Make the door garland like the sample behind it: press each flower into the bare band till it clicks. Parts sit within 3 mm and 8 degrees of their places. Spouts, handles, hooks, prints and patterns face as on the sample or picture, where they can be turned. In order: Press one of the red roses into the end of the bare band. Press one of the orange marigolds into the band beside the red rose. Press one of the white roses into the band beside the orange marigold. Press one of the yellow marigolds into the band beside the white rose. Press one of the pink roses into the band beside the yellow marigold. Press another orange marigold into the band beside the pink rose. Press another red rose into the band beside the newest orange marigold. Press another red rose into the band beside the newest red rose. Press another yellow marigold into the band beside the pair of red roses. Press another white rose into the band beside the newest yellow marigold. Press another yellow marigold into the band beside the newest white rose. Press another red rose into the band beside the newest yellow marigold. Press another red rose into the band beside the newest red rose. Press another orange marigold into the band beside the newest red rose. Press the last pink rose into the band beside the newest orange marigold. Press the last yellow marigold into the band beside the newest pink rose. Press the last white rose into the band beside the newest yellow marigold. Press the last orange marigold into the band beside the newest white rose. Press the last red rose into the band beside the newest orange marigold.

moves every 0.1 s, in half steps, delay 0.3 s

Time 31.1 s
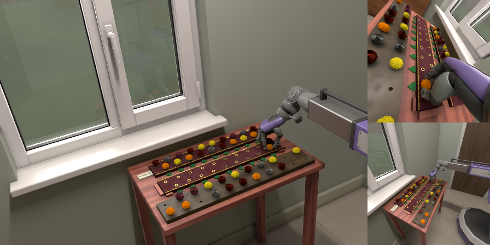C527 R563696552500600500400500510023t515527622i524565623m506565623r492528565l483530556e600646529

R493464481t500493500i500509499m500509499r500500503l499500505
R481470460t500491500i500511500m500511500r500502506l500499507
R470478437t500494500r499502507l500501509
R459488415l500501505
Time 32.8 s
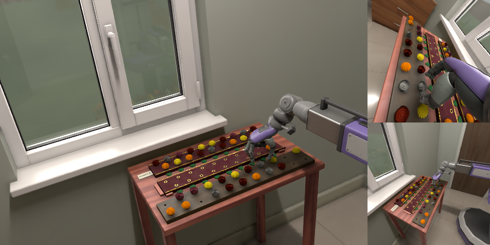C527 R548689523500600500400500510045t515517622i524577623m507578623r492531579l482532570e589640502

R502522499t500511500i500489500m500489500
R502514499t500510500i500493500m500494500
Rt500508500i500494499m500494500
Rt501502499i500497499m499498499r500500499
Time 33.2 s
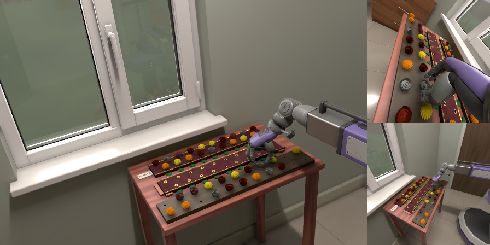C527 R548694523500600500400500510026t515526622i524567623m507568623r492531579l482532570e588645502

Rt501508496i499493498m499494497r500499497l501500498
Rt502516494i498490498m499491496r500499496l501499496
R503498501t502517494r500499496l502499496
R503488501t502514496i499492499m500493498r500499496l502499496
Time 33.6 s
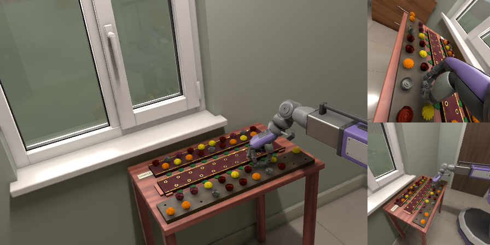C527 R548695523500600500400500510022t515527622i524564623m506565623r492531578l482532570e588645502

R503476501t501512496i499493498m500494498r500499496l501499496
R502460506t501511497r500499496l501499496
R504454516i499494499m500495498r500499496l501499496
R507462536r500499496l501500496
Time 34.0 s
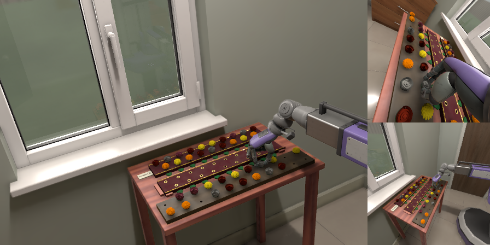C527 R548693523500600500400500510021t515528621i524563623m506564623r492530574l484531565e589643502

R511476556t501512496r500499496
R513488574r500499496
R515494584r500499496l500500498
R515498591t501513496m500494498r500500496
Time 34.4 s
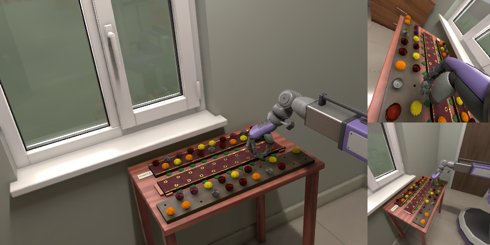C527 R549686530500600500400500510021t515527622i524563623m506564623r492528569l484530560e589638509

R516500588t501515495i498493498l500501499
R513502579t502517495i498492498m500493497
R512508566i498491498m499492497r500501497l500501500
R509520546
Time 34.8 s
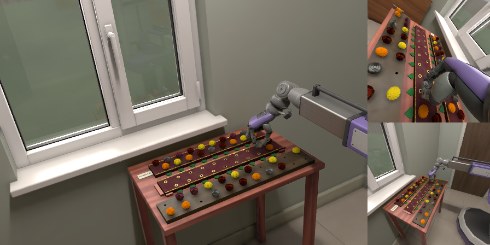C527 R551686548500600500400500510021t515528621i524563623m507564623r492528566l484530557e590637526

R508528527
R504524509t501511497i499493499m500494498
R503514501
R501506497i499494499m500495498
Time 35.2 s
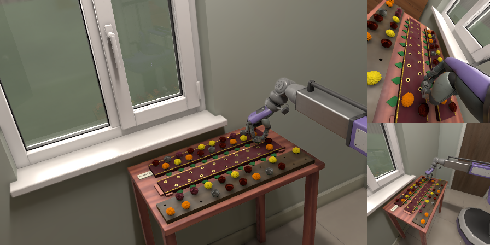C527 R552690558500600500400500510021t515528621i523563623m506564623r492529564l483531556e591641536

hold
hold
hold
R502498499t502518494i499491498m500492497
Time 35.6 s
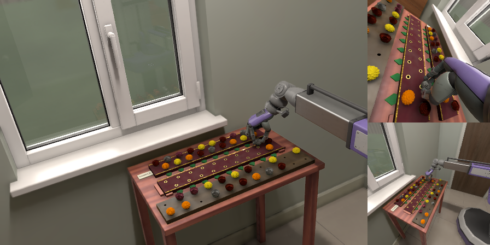C527 R552692559500600500400500510021t515527622i523563623m506564623r492529564l483531556e591643536

R501500497t502519494
R501502497t502521493i499489497m500490496
R501504497
R502504499i498489497
R502504499
R502504499
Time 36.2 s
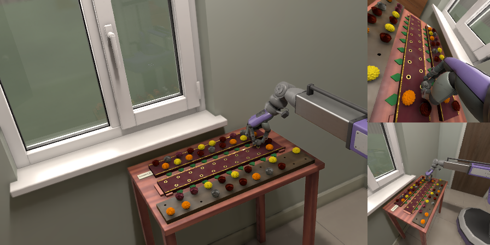C527 R552693558500600500400500510020t515528621i524563623m506564623r492529564l483531556e590643536

R501506497
R501508497
R502508499
R502508499
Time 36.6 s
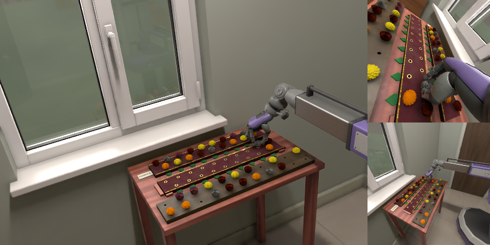C527 R552694559500600500400500510020t514528622i524563623m506564623r492529564l483531556e590645536

R502512499t503523492i498488497m500488496
R502512499t503526490i497486496m499487495
Rt504529488i497485496m499486495
hold
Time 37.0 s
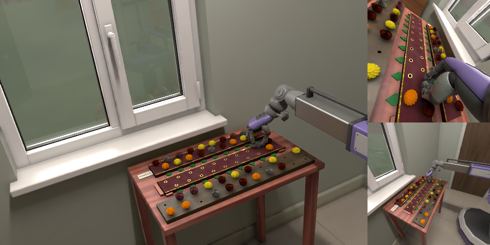C527 R552695558500600500401500510020t514528622i524562623m506564622r492529564l483531556e590646536

Rt504528489
Rm500486494
Rt503522492i498490497m500490496
R502504499t501508498i500497499m500497499r500500499
R502498499t500499500i500501500m499500500r500499500
R502496499m500501500r499500500
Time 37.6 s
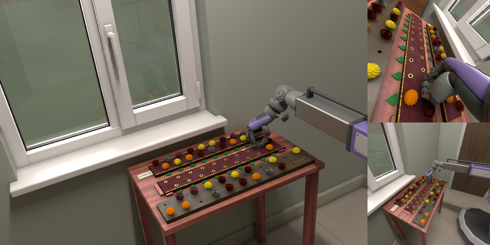C527 R552696558500600500401500510019t514528622i523562623m506563623r492529564l483531556e590646536

R502494499r500501500
R502486499t500500499i499500500m500501500r500501500
R504476499t500498499i500503500m500503499r500500499
R509466496t500494500i500509500m500508500r500500503l500499504
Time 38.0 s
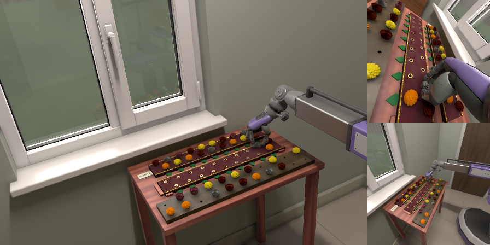C527 R552695558500600500400500510024t514526622i524564623m506565623r492529565l483531557e590645536

R518464491t501491501i500513500m500510500r499501505l499500504
R535472480t501491501i500512500m500510500r499501506l499500509
R554478469t501495500i500507500l500500505
R572488460t500499500i500502500r500501503l500501508
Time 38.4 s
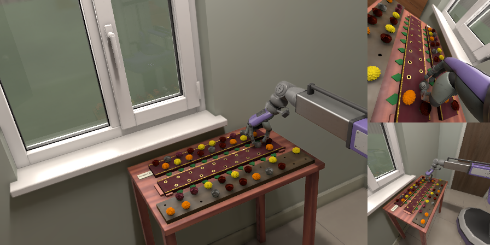C527 R554690558500600500400500510036t514521622i524572623m506572623r492529568l483531559e592641536

R583494454r500501503
R586498450r500501503l500502506
R585498453r500501503l500501502
R577502456498500501500r500500502l500501502
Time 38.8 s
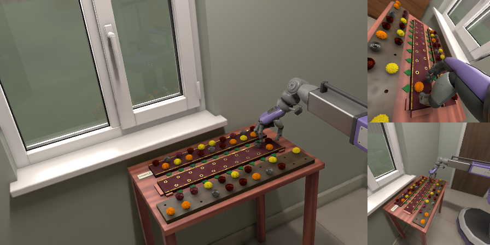C527 R567687551500600500401500510047t515517622i524578623m506578623r492531574l482531567e604639528

R565504462r500500502
R546506474
R528508485l501500501
hold
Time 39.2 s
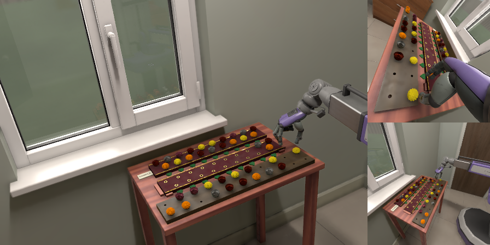C527 R582688542499600500401499510046t515517622i523578623m506578623r492531577l481532570e617640518

hold
hold
R502512499t500501500i500498500m501499500
R504524499t500505500i500495500m501495500
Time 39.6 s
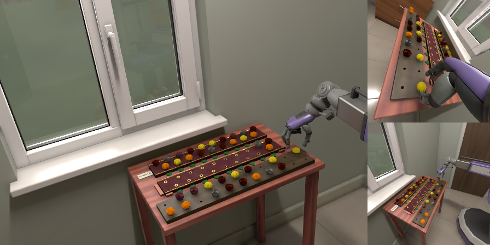C527 R586689540499600500401499510046t515517622i523578623m506578623r492531578l482532570e620641517

R504528499t500508500i500492500m500492500
R501522497t500511500i500490500m500490500
R501512497t500511500i500489500m500489500
R502504499t500510500i500494500m500490500
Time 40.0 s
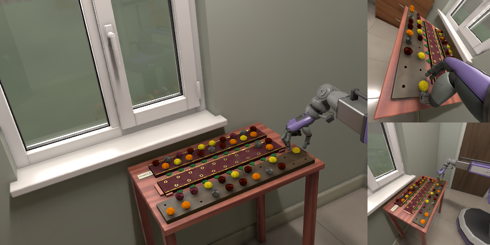C527 R586693540499600499401500510038t515521622i523574623m507574623r492531578l482532570e621644517

Rt500501500i500494499m500495500
Rt501505498m500498499r500500499
Rt501512495i499493498m499495497r500499496l501499497
R502498499t502519493i499492498m499493496l502499496
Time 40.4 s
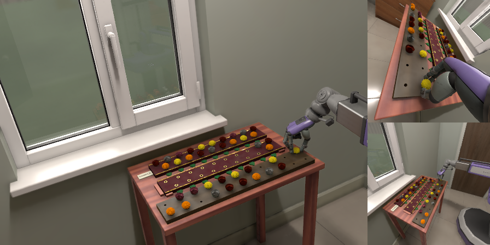C527 R586695540499600500401499510023t515528623i524565623m507566624r492531578l482532570e621645517

R502488499t501512496i499494499m500495498r500499496
R499474498r500499496l502499496
R494462500r500499496l501499496
R485456501r500499496l501499496
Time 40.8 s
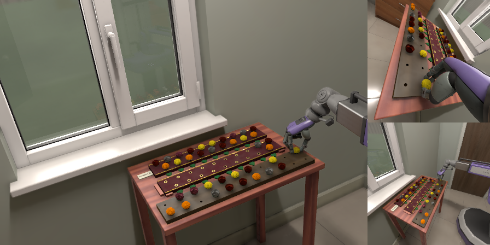C527 R586694540500600500401500510021t515529621i524565623m506566622r492531575l483531567e621645517

R466462506r500499496l501499496
R446474510r500499496l501500497
R428488514r500499496
R418494516r500499496l500501498
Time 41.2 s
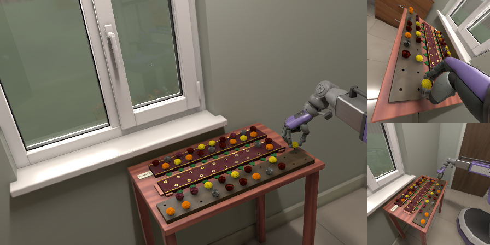C527 R582687541500600500400500510021t515529622i524565623m507566623r492529571l484530562e617638517

R412498516
R414498516i499493498m499494497r499500496l500501499
R422502515t502513496i498492498m499493497l500501499
R434508512t502515495i498491498m499492497
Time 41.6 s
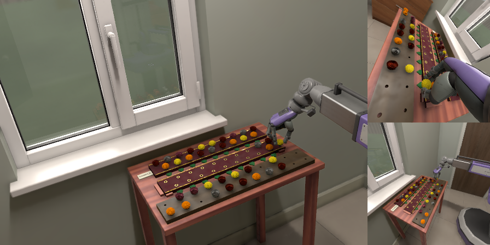C527 R566685544500600499401500510021t515529622i524565623m507566623r492528567l483530559e603637522

R455520506t502516494r500500497
R475526503t501511497i499494499m500495499l501500500
R492524501
R498516501t501510497
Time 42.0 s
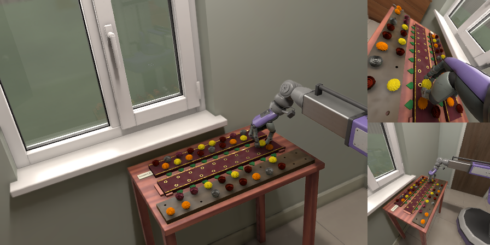C527 R552688546500600499401500510021t515529621i523564623m506565622r492528565l483531557e591639525

R502506499i499493498
hold
hold
hold
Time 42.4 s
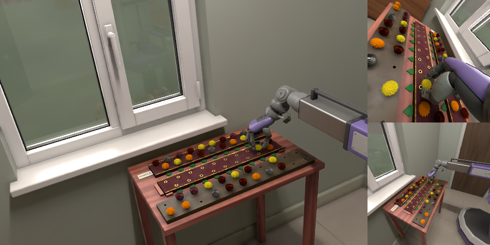C527 R551692547500600499401500510021t515529622i523565623m506566623r492528564l483531556e590642525

Rt501513496i499492499m500494498r500501499
R504500499t501517494i499490498m500491496
R503502497502500499500t501518494
R503504497t502519493i498488497m500489496
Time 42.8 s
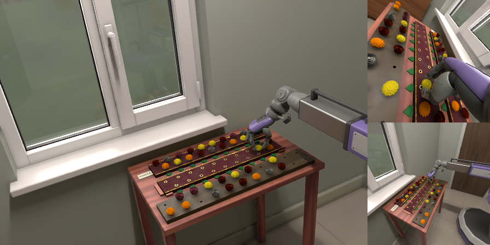C527 R551692547500600500401500510021t515529622i524565623m506566623r492528564l483531556e590642525

R503506497t502520493
R502506499
R502506499m500490496
R502506499
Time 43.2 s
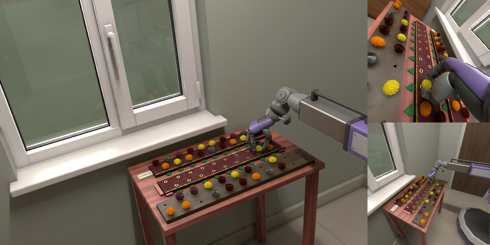C527 R551693546500600500401500510020t515529622i524563623m506565622r492529564l483531556e590643524

R502506499
R502508499
R502508499
R502508499
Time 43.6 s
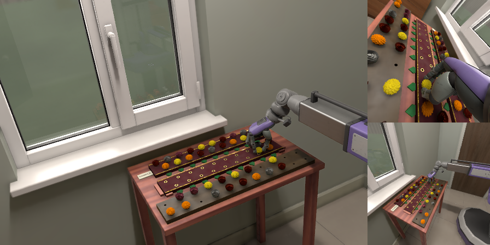C527 R551695546500600500401500510020t515529622i524563623m506565622r492529564l483531556e590645524

R502510499t503523492i498488497m499489496
Rt503525490i498487496m499488495
Rt503528489i498485496m499486495
hold
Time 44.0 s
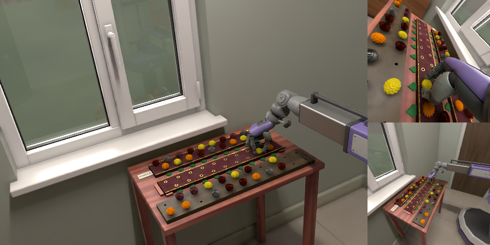C527 R551696546500600500401500510020t515529622i524563623m506565622r492529564l483531556e590646524

hold
R503502501t502515495i499493498m500493497
R503498501t500500499i500501500m500500499r500500501l500500501
Rt500499500m500501500r500500501l500500501
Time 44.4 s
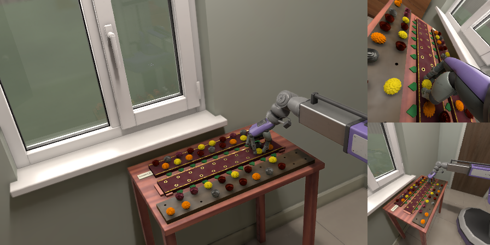C527 R551696546500600500401500510019t514529622i524562623m505564622r492529564l483531556e590646524

R502496499i499501500m500501500r500500499l500500499
R504486499t499500500m500501500r500500499l500500499
R502474499t500499500i500501500m500501500
R496466495t500496500i500505500m500505500r500500501l500500501
R487464488t500492500i500510500m500508500r499501507l500500506
